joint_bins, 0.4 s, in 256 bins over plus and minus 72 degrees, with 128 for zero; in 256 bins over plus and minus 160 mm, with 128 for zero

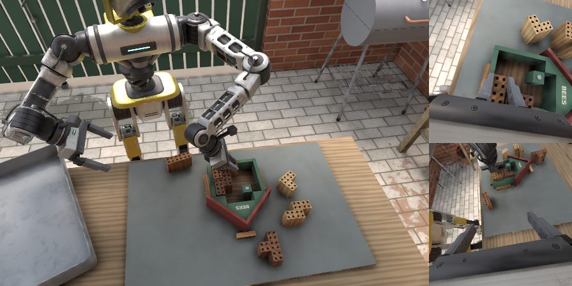R joints 41 44 -15 112 -84 95 -32, 422 -167 239, 12 71 -70, 99 -17 -1, 110. L joints 89 26 -107 91 -111 102 145, 482 212 85, 10 57 -82, 98 -18 -1, 28. Torso joints 447. Base. Camera 1018 -58 916, -60 22 -77, 33 94 2

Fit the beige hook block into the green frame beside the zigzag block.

128 128 128 128 128 128 128 255 128 128 128 128 127 127 129 100 128 128 128 128
